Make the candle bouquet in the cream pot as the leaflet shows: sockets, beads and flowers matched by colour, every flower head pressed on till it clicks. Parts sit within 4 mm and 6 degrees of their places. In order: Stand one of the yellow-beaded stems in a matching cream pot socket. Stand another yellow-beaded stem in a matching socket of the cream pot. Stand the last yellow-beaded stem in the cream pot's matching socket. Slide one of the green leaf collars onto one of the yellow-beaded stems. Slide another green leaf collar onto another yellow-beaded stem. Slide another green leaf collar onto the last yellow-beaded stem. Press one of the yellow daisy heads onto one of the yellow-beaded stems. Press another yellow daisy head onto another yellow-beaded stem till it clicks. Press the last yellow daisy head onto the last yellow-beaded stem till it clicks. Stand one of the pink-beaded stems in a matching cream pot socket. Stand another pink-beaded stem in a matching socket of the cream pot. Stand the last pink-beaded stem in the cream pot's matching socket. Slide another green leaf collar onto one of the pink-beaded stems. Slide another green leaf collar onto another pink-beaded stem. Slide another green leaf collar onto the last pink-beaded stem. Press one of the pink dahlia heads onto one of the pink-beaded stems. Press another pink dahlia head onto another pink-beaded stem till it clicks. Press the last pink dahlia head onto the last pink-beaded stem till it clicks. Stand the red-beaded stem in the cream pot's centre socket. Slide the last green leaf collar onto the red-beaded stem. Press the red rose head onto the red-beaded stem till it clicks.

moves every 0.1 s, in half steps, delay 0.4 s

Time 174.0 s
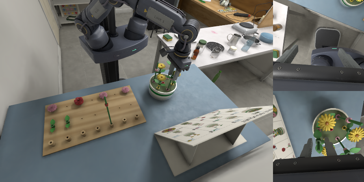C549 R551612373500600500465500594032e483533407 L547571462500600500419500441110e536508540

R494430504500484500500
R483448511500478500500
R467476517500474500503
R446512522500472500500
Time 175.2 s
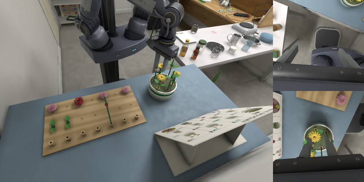C549 R531602376500600499432500574035e464518409 L547571462500600500419500441110e536508540

R402532459500468500500
R401534457500468500500
R403532458500470500500
R400534459499470502500
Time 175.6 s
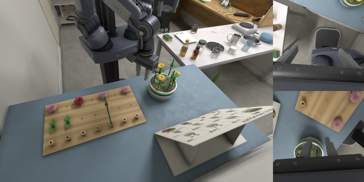C549 R510610366500600500417500556035e450517404 L547571462500600500419500441110e536508540

R404532460499470502500
R402534459500468500500
R402534459500468500500
R403534458500470500500
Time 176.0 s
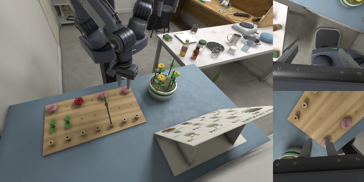C549 R489617357501600500407501536035e439517401 L547571462500600500419500441110e536508540

R405532458500470500500
R400532459499468502500
R402532459499468502500e455526478
R402534459500470500500
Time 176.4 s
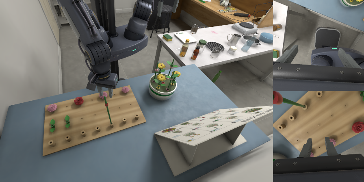C549 R469625348500600500401500513035e430519398 L547571462500600500419500441110e536508540

R405534458498470499500
R408532460498470499500
R417528465500474500500
R439520476499480502500
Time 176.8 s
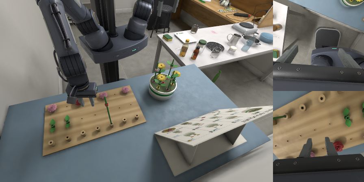C549 R448632338500600500400500490035e421524393 L547571462500600500419500441110e536508540

R461512485497486501500
R483504493
hold
R499496502500500500500
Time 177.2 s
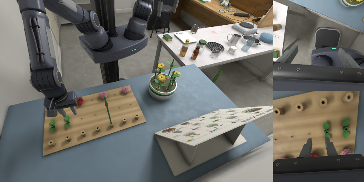C549 R428639330501600501405501470035e412532388 L547571462500600500419500441110e536508540

hold
hold
hold
hold
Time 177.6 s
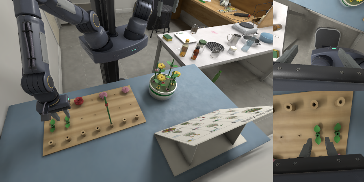C549 R423641327500600500407500464035e410534387 L547571462500600500419500441110e536508540

R503498503
hold
hold
R501498503
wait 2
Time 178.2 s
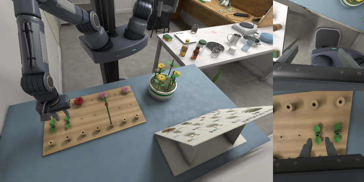C549 R423641327500600500407500464035e410534388 L547571462500600500419500441110e536508539

R501510503
R501522503
R501538503
R499546502
R499540502
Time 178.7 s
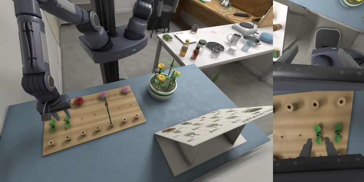C549 R424641327500600500407500464035e410534388 L547571462500600500419500441110e536508539

R501526503500502500465
R501512503
R499506502
R499500502
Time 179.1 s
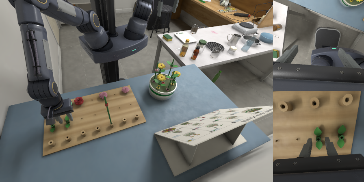C549 R424650327500600500407500464035e410538384 L547571462500600500419500441110e536508539

hold
hold
hold
hold
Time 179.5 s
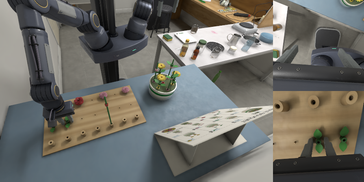C549 R424653327500600500407500464023e411540383 L547571462500600500419500441110e536508540

hold
R499484502
R501464503
R512436509500504500500
R525418518500510500500
R550420532500514500500
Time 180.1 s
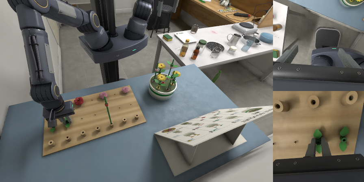C549 R424653327500600500407500464014e411540383 L547571462500600500419500441110e536508540

R571434545500514500500
R587446553500514500500e525456535
R592454555500512500500
R593458558502512501500
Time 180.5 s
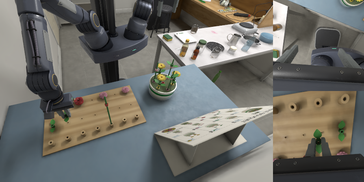C549 R427639330500600500405500469014e412532388 L547571462500600500419500441110e536508539

R591460557502512501500
R590460555501512498500
R590460555501512498500
R590460557500512500500
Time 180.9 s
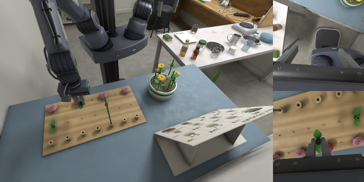C549 R446628341500600499402500479014e417522396 L547571462500600500419500441110e536508539

R591460557500512500500
R591458557500512500500
R590460557501512498500
R590460555501512498500
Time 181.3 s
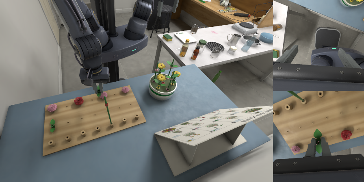C549 R465619352500600500401500488014e423516402 L547571462500600500419500441110e536508539

R590460555500512500500e533498504
R592458555500514500500
R590460557500512500500
R590460557501512498500
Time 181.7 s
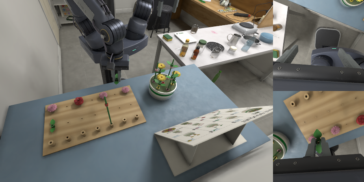C549 R485611365500600500400500497014e430513406 L547571462500600500419500441110e536508539

R590460555501512498500
R587462553500512500500
R579466550500510500500
R558474538500508500500
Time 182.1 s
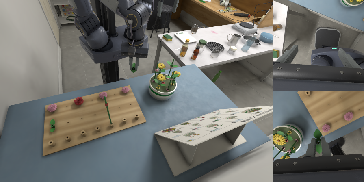C549 R505602376500600500400500506014e438513407 L547571462500600500419500441110e536508539

R536482523501506498500
R517490511
hold
hold
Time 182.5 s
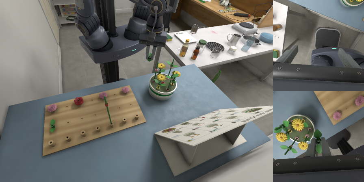C549 R523595387500600500401500514014e450513409 L547571462500600500419500441110e536508540

hold
hold
hold
R496500500
hold
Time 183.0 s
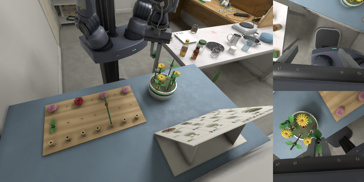C549 R526593389500600500401500516014e453514410 L547571462500600500419500441110e536508540

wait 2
R512506498
R523512496
R529520496
R529524496
R520524499
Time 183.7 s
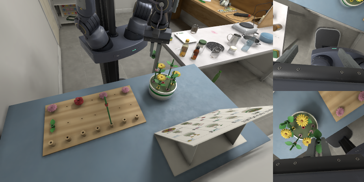C549 R526593389500600500401500516014e453514410 L547571462500600500419500441110e536508540

R506524500
R497524501
R497528501
R497536501
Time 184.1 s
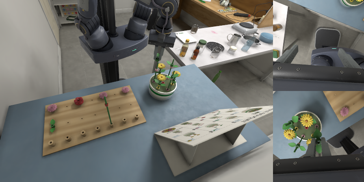C549 R532597388500600500401500516014e459517408 L547571462500600500419500441110e536508540

R497542501
R497538501
R499530502e507512488
R499516502
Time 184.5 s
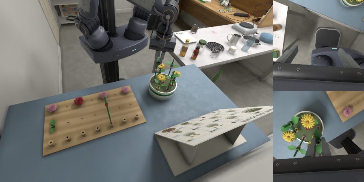C549 R533603388500600500401500516014e461518407 L547571462500600500419500441110e536508540

hold
hold
hold
R498498499500500500518
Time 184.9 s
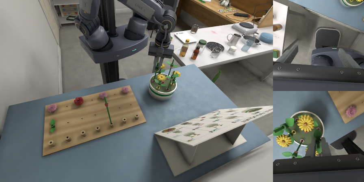C549 R533611388500600500401500516014e463521405 L547571462500600500419500441110e536508540

hold
hold
hold
hold
hold
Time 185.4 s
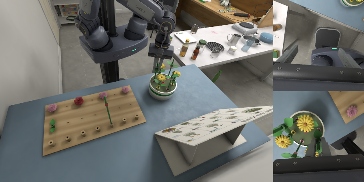C549 R533612388500600500401500516014e463521405 L547571462500600500419500441110e536508540

R497492501
R497478501
R499462502
R499448502
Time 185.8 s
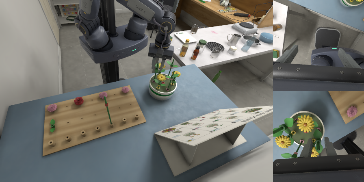C549 R533612388500600500401500516032e463521405 L547571462500600500419500441110e536508540

R495440502500494500500
R493438502500482500500
R486446499500472500500
R475466497500468500500
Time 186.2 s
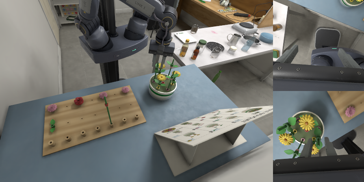C549 R533607388500600500401500516032e462520405 L547571462500600500419500441110e536508540

R462494494500464500533
R449522493500462500500
R439542491500462500500
R433556489500462500500
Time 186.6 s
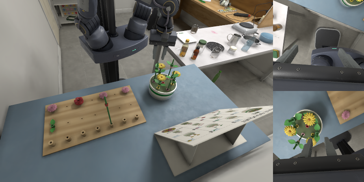C549 R531595388500600500400500502032e458517407 L547571462500600500419500441110e536508540

R432562488500462500500
R432562488500462500500
R431562490500462500500
R433562491500464500500
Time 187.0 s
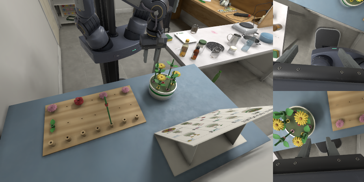C549 R520601386500600500403500474047e450515406 L547571462500600500419500441110e536508540

R435562492500464500500e469512479
R437562490500462500500
R443568491500462500500
R459572495498464499500
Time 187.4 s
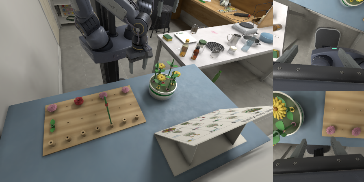C549 R506614383500600500415501448065e442516403 L547571462500600500419500441110e536508540

R475566499498468499500
R487550501499476502500
R496528500500488500500
R500510500500496500500
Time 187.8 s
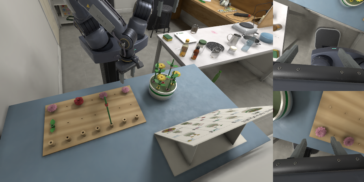C549 R493629381500600501433501426065e437519398 L547571462500600500419500441110e536508540

hold
R499498502
hold
R499506502
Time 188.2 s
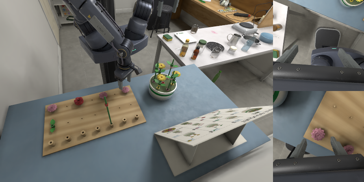C549 R491638381500600500444500417065e438523394 L547571462500600500419500441110e536508540

R499520502
R499536502
R499550502
R499552502
R499540504
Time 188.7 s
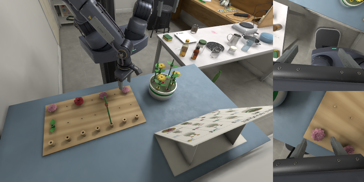C549 R491640381500600500444500417065e439523393 L547571462500600500419500441110e536508540

R499524502498500499460
R497510501498500499460
R499502502500500500460
hold
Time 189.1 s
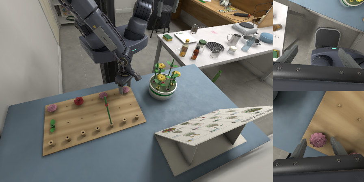C549 R491650381500600500444500417065e444528389 L547571462500600500419500441110e536508540

R499500502500500500460
R497498501500500500490
R497498501500500500490
R500500500500500500490
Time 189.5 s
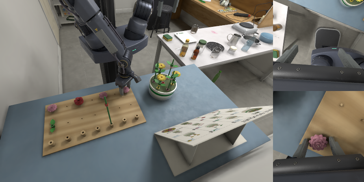C549 R491652381500600500444500417050e446530388 L547571462500600500419500441110e536508540

hold
R499498502
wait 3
R499486502
R499468502500502500500
R499440502500512500500e467472519
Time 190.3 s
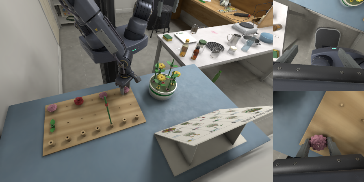C549 R491652381500600500444500417046e446530388 L547571462500600500419500441110e536508540

R497416501500522500500
R497402501500526500500
R501394503500528500500
R507392503500532500500
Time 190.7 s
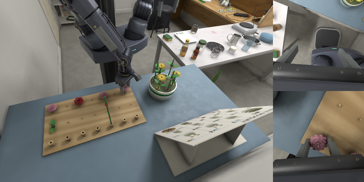C549 R491648381500600500443500418046e445528389 L547571462500600500419500441110e536508540

R518396503500532500500
R538402508502534501500
R558414512502536501500
R578432515500534500500
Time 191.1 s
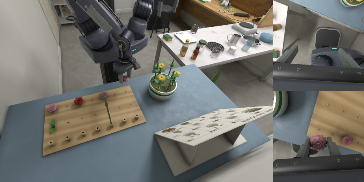C549 R491626381500600500428500431046e435518399 L547571462500600500419500441110e536508540

R591446519500532500500
R594456518500530500500
R598460519498530499500
R600462520498530499500
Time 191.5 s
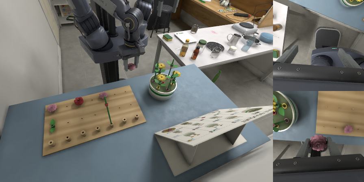C549 R501607382500600500412500452046e434513406 L547571462500600500419500441110e536508539

R598462519500528500500
R598460519501530498500e578528503
R596462518499530497500e579530507
R580474516498526499500
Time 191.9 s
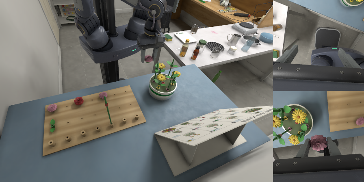C549 R522597386499600500404499473046e448515406 L547571462500600500419500441110e536508539

R561488513498522499500
R538506508501518498500
R518518503501512498500
R504514500
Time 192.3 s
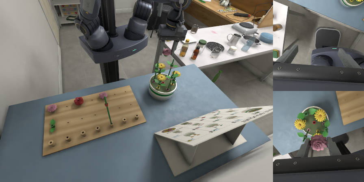C549 R543589390500600500400500494046e465520407 L547571462500600500419500441110e536508540

R497504501498502499500
hold
R497498501500500500500
hold
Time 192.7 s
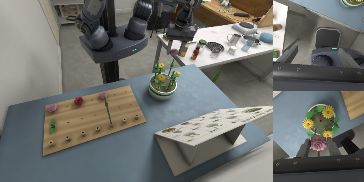C549 R551591392500600500400500506046e474524409 L547571462500600500419500441110e536508540

hold
R503506510
R511514517
R517522524
